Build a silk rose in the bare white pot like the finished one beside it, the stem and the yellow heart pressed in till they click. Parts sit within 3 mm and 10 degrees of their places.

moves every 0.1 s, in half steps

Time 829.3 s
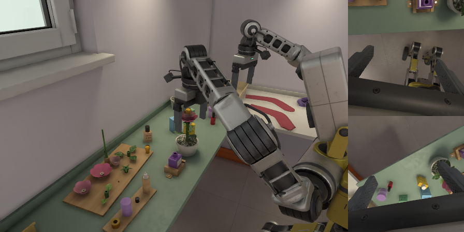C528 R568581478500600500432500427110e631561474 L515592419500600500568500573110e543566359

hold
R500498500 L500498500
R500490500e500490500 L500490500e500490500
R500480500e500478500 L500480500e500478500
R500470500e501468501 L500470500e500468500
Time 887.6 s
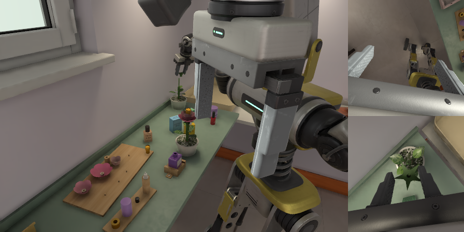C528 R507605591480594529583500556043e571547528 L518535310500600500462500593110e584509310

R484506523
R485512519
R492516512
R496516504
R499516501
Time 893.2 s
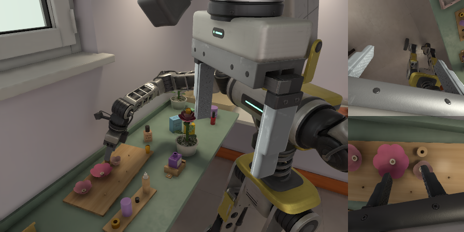C528 R436640437466594503509500600052e491585500 L518535310500600500462500592110e584509310

R477512447499490501500
R487506470
hold
hold
hold
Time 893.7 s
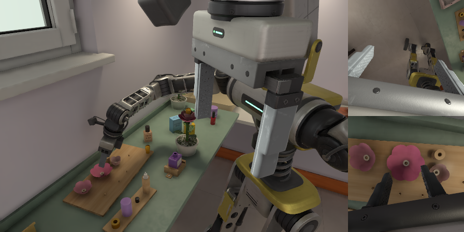C528 R434641432466594502506500600052e488588494 L518535310500600500462500593110e584509310

R490512499500500500538
R482524500
R479532500
R480534501
R489534501
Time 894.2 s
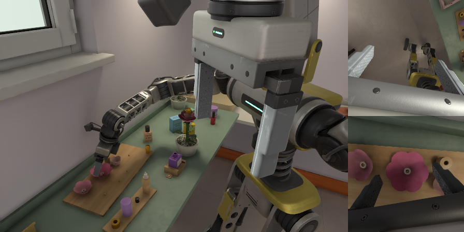C528 R429648431466594502506500600090e487590491 L518535310500600500462500593110e584509310

R497530500
R500524500
R500518500
R500512500
hold
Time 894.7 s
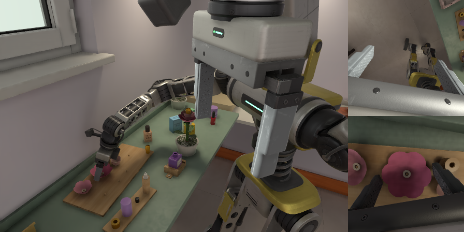C528 R429654432466594502506500600090e487592490 L518535310500600500462500593110e584509310

hold
hold
R500500500500498500497
R500500500500498500496
R501500501500500500497
hold
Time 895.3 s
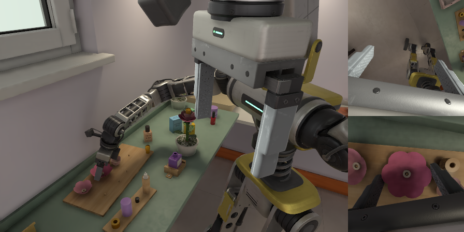C528 R429654432466594501505500600084e488592491 L518535310500600500462500593110e584509310

R500500500500500500497
hold
R500500500500500500497
hold
R500498500500500500497
